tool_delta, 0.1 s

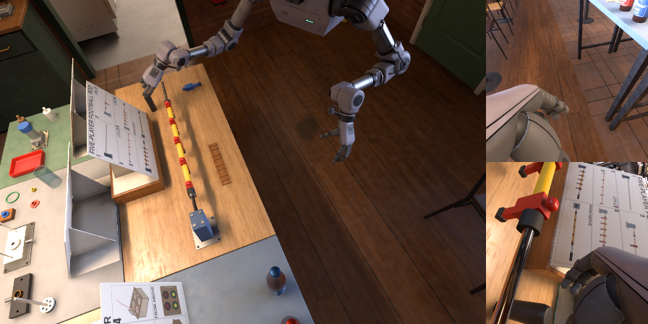R -567 876 1073, -63 75 18, -26 2 -97, 51, tips 15 14 125, 23 79 126, 5 80 125, -11 40 66, -27 38 59. L 255 958 702, -51 86 8, -40 -31 86, 96, tips 15 12 123, 26 -105 124, 5 -106 125, -16 -106 122, -40 -102 103. Base. Camera 1873, -9 82 56, 99 11 0

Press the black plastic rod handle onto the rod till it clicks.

R499497517495501497500t500501500i500500500r500500500l500500500 L500500500500500500500t500500500i500500500m500500500 B500500500
